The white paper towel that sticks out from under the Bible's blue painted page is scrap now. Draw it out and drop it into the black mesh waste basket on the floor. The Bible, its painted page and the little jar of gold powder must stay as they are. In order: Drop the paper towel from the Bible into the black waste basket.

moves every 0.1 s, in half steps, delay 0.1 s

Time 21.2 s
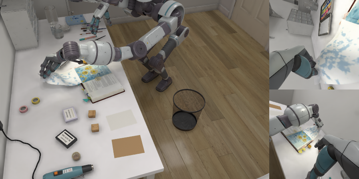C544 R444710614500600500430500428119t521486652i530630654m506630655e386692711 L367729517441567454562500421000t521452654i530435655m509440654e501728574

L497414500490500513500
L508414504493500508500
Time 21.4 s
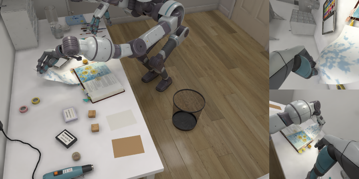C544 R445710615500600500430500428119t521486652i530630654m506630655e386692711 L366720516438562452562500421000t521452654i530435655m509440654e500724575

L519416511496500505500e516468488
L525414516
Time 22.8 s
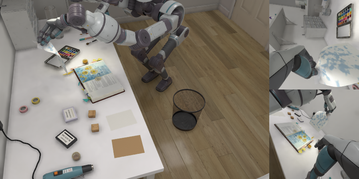C544 R445710614500600500430500428119t521486652i530630654m506630655e386693711 L378679523435557450562500421000t521452654i530435656m509440654e506707572

hold
hold
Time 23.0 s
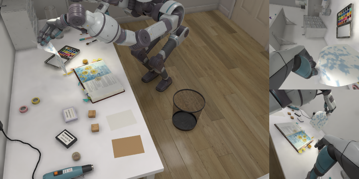C544 R445710614500600500430500428119t521486652i530630654m506630655e386693711 L377679523435557450561500421000t521452654i530435656m509440654e506707572

hold
hold
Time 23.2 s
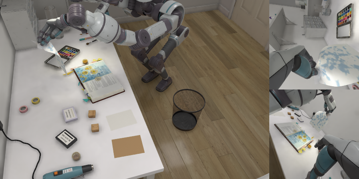C544 R445710614500600500430500428119t521486652i530630654m506630655e386692711 L377679523435557450561500421000t521452654i530435656m509440654e506707572

hold
hold
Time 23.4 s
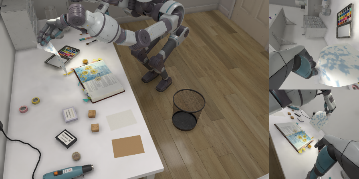C544 R445710614500600500430500428119t521486652i530630654m506630655e386692711 L377679523435557450561500421000t521452654i530435656m509440654e506707572

hold
hold
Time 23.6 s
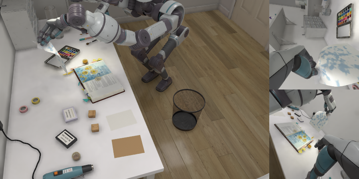C544 R445710614500600500430500428119t521486652i530630654m506630655e386692711 L377679523435557450561500421000t521452654i530435656m509440654e506707572

hold
L511500504
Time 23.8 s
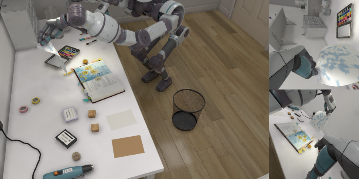C544 R445710614500600500430500428119t521486652i530630654m506630655e386692711 L377679523435557450561500421000t521452654i530435656m509440654e506707572

L526500508
L546502510
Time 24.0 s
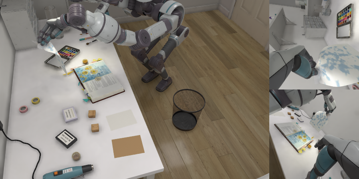C544 R444710614500600500430500428119t521486652i530630654m506630655e386692711 L378679523435557450562500421000t521452654i530435656m509440654e507708571

L561504516500500500500e555538463
L580504522
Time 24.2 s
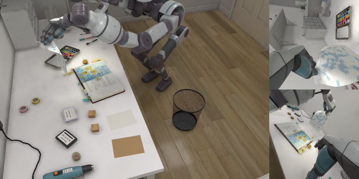C544 R445710614500600500430500428119t521486652i530630654m506630655e386693711 L383679524435557449562500421000t521452654i530435656m509440654e510711568

L594504526
L603504529
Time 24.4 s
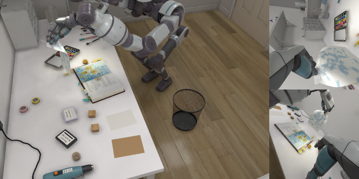C544 R444710614500600500430500428119t521486652i530630654m506630655e386692711 L391679526435557449562500422000t521452654i530435656m509440654e518716564

L606504529
L606504529
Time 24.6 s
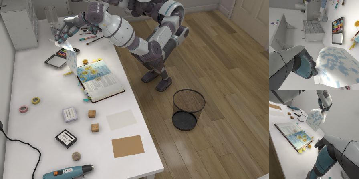C544 R444710614500600500430500428119t521486652i530630654m506630655e386693711 L404679530435556449562500422000t521452654i530435656m509440654e531724558

L606504529
L606504529
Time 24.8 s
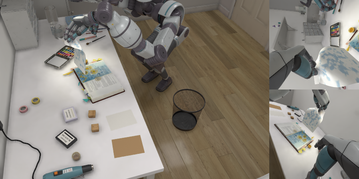C544 R445710614500600500430500428119t521486652i530630654m506630655e386693711 L413679533435556449562500422000t521452654i530435656m509440654e535727556

L606504529e584522481
L607504531
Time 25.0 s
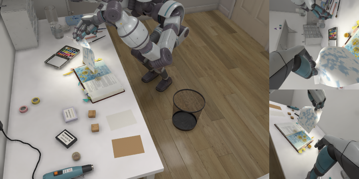C544 R445710614500600500430500428119t521486652i530630654m506630655e386692711 L427680537435556449562500422000t521452654i530435656m509440654e548732553

L609502530
L608502528
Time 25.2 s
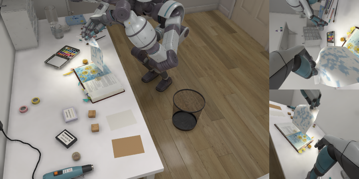C544 R445710614500600500430500428119t521486652i530630654m506630655e386692711 L436680539435556449562500422000t521452654i530435656m509440654e553733552

L608504528
L606504529
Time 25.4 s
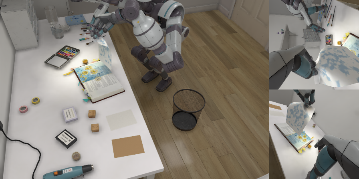C544 R445710615500600500430500428119t521486652i530630654m506630655e386692711 L447680542435556449562500422000t521452654i530435656m509440654e562735551

L606504529
L606504529
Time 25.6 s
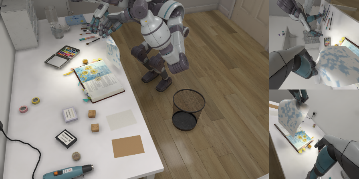C544 R445710614500600500430500428119t521486652i530630654m506630655e386692711 L459681546435556449562500421000t521452654i530435656m509440654e571737551

L608506528
L605516528
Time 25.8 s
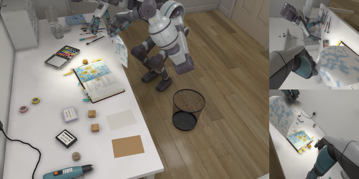C544 R445710614500600500430500428119t521486652i530630654m506630655e386692711 L470681549435556449562500421000t521452654i530435656m509440654e580739551

L605526528
L599540527503498498500
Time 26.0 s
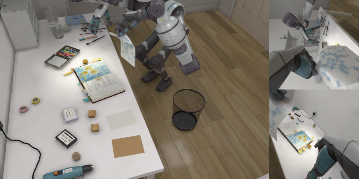C544 R445710614500600500430500428119t521486652i530630654m506630655e386692711 L481682552435556449562500421000t521452654i530435656m509440654e590741552

L592552525
L579554520
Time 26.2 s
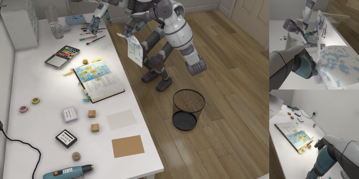C544 R445710614500600500430500428119t521486652i530630654m506630655e386692711 L492686555435557449562500422000t521452654i530435656m509440654e602744555

L569552518e578542539
L563552517e556552537
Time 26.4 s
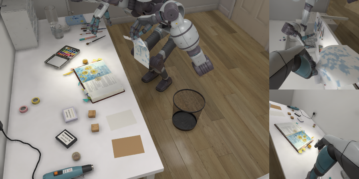C544 R445710615500600500430500428119t521486652i530630654m506630655e386692711 L501692557436557449563500422000t521452654i530435656m509440654e613748560

L561552516e546556537
L559550515e536560538
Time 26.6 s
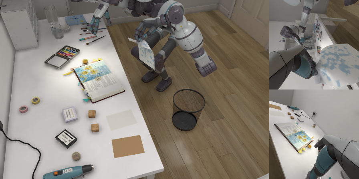C544 R445710614500600500430500428119t521486652i530630654m506630655e386693711 L509699560436557449563500422000t521452654i530435656m509440654e622757566

L563552517e523572540
L572558518e513588546
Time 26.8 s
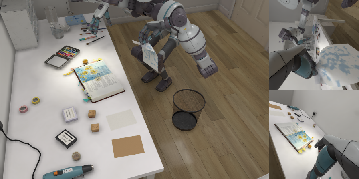C544 R445710614500600500430500428119t521486652i530630654m506630655e386693711 L514703561435557449562501422000t521452654i530435656m509440654e624761568

L579566520e503598553
L583568522e497600558
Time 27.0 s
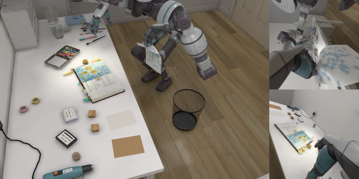C544 R445710614500600500430500428119t521486652i530630654m506630655e386692711 L523710564435557449562501422000t521452654i530435656m509440654e624777576

L584568521500500497500e495596562
L584570521e494590565
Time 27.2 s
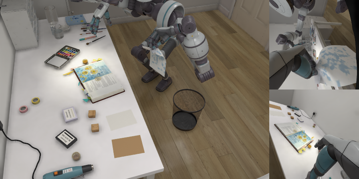C544 R445710614500600500430500428119t521486652i530630654m506630655e386692711 L530716566435556449562501422000t521452654i530435656m509440654e624782579

L584570521e494586568
L584570521e494580570
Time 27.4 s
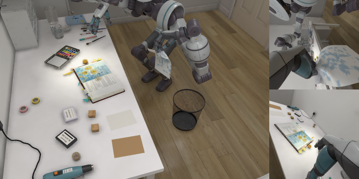C544 R445710614500600500430500428119t521486652i530630654m506630655e386692711 L539723568435556449562500422000t521452654i530435656m509440654e623793586

L583570522e495572575
L584570524e494568578
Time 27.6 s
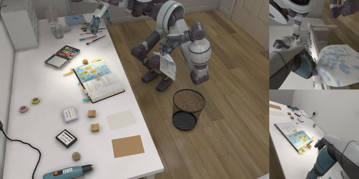C544 R444710614500600500430500428119t521486652i530630654m506630655e386693711 L548730571435556449562500422000t521452654i530435656m509440654e622802594

L585570523e493562576
L584570521
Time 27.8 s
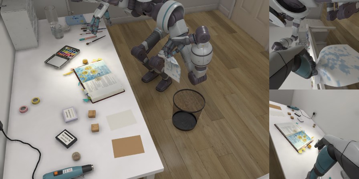C544 R445710614500600500430500428119t521486652i530630654m506630655e386692711 L557738573435556449562500422000t521452654i530435656m509440654e621810602

L584570521e520546591
L584570524e550534611
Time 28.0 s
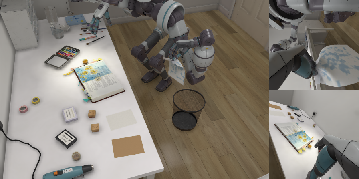C544 R444711614500600500430500428119t521486652i530630654m506630655e386693711 L568747576435556449562500422000t521452654i530435656m509440654e621818616

L587570524e566524626
L585570523e567514633
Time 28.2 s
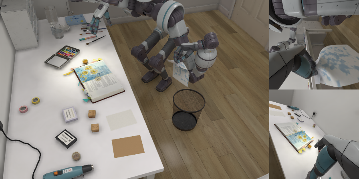C544 R445710614500600500430500428119t521486652i530630654m506630655e386693711 L577754579435556449562500422000t521452654i530435656m509440654e627822629

L583570522e562506634
L581572523e558498634
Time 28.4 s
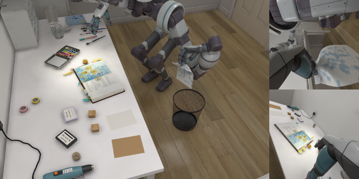C544 R444710614500600500430500428119t521486652i530630654m506630655e386692711 L584760581435556449562500422000t521452654i530435656m509440654e631822636

L577576521e560486640
L567584519e559472646
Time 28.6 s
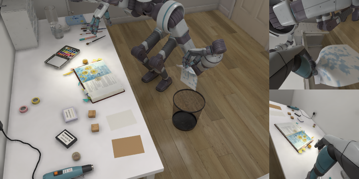C544 R445710614500600500430500428119t521486652i530630654m506630655e386693711 L595770584435556449562500422000t521452654i530435656m509440654e640822658

L552592515e557462643
L531600511e550456631
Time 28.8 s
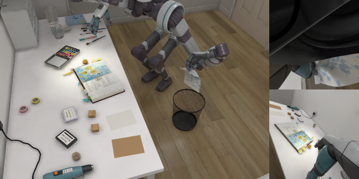C544 R445710614500600500430500428119t521486652i530630654m506630655e386692711 L600776585435557449562500422000t521452654i530435656m509440654e643820666

L516608505e546448616
L507610502e546442599
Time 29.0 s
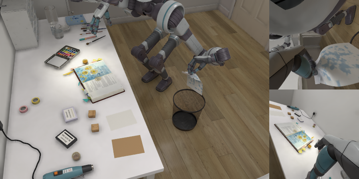C544 R445710614500600500430500428119t521486652i530630654m506630655e386693711 L604790586436557449562500422000t521452654i530435656m509440654e651813686

L501610502e547436580
L498608501e534450557
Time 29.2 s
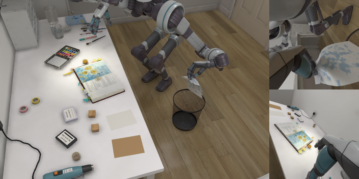C544 R445710614500600500430500428119t521486652i530630654m506630655e386693711 L605802586436557449562500422000t521452654i530435656m509440654e656806695

L500608500e502484536
L500606500
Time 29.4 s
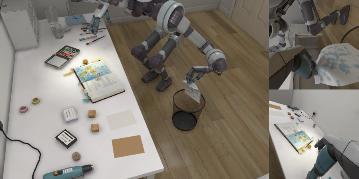C544 R445710615500600500430500428119t521486652i530630654m506630655e386692711 L605811586436557449562500422000t521452654i530435656m509440654e657804697

L497596500
L497582500502500499500
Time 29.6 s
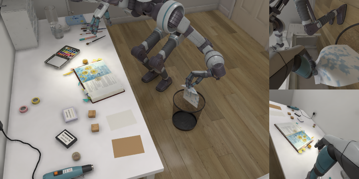C544 R445710614500600500430500428119t521486652i530630654m506630655e386692711 L605822586436557448562500422000t521452654i530435656m509440654e655805700

L499562498
L500544500
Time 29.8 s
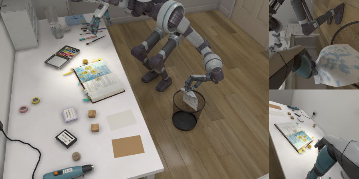C544 R445710614500600500430500428119t521486652i530630654m506630655e386692711 L605832586436557449562500422000t521452654i530435656m509440654e652807701

L500526500
L498512501
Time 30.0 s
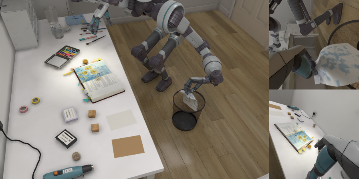C544 R445710614500600500430500428119t521486652i530630654m506630655e386692711 L605837586436557449562500422000t521452654i530435656m509440654e651808701

L500502500
hold
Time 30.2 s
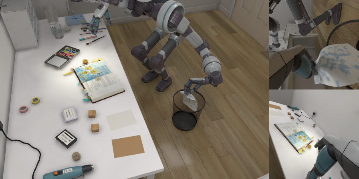C544 R444710614500600500430500428119t521486652i530630654m506630655e386692711 L605838586436557449562500422000t521452654i530435656m509440654e651809701

hold
L500500500
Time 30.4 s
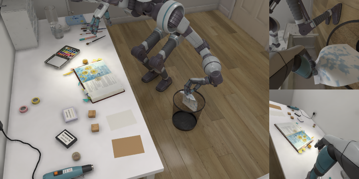C544 R445710614500600500430500428119t521486652i530630654m506630655e386692711 L605838586436557449562500422000t521452654i530435656m509440654e651808701

hold
hold
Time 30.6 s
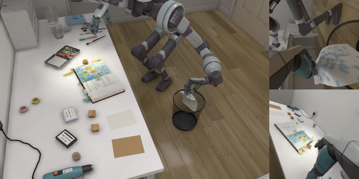C544 R445710614500600500430500428119t521486652i530630654m506630655e386692711 L605838586436558449562500422000t521452654i530435656m509440654e651808701

hold
hold
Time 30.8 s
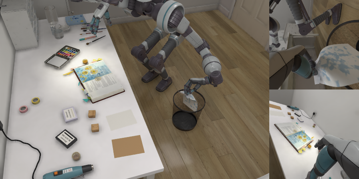C544 R445710614500600500430500428119t521486652i530630654m506630655e386692711 L605838586436558449562500422000t521452654i530435656m509440654e651808701

hold
hold
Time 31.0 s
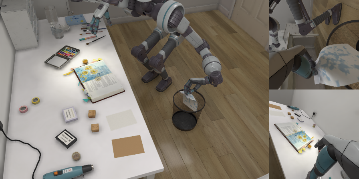C544 R445710614500600500430500428119t521486652i530630654m506630655e386692711 L605838586436558449562500422000t521452654i530435656m509440654e651808701

hold
hold
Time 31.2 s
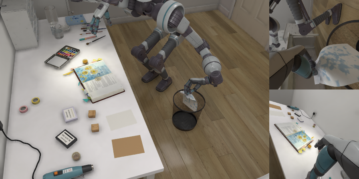C544 R445710614500600500430500428119t521486652i530630654m506630655e386692711 L605838586436558449562500422000t521452654i530435656m509440654e651808701

hold
hold
L500498500t504471488i499518492m498505496
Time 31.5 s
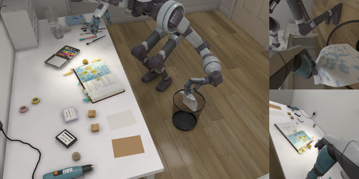C544 R445710614500600500430500428119t521486652i530630654m506630655e386692711 L605838586436558449562500422000t521452654i530435656m509440654e651808701

Lt501502498i500490501m498480502
L500496500t501534501i500461501m498456503
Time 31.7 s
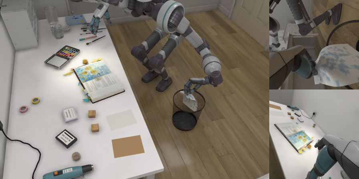C544 R445710614500600500430500428119t521486652i530630654m506630655e386692711 L605838586436558449562500422000t521452654i530435656m508440654e651808701

L500494500t501544501i500453499m499451502
L500492500t500544500i500460498m499466499
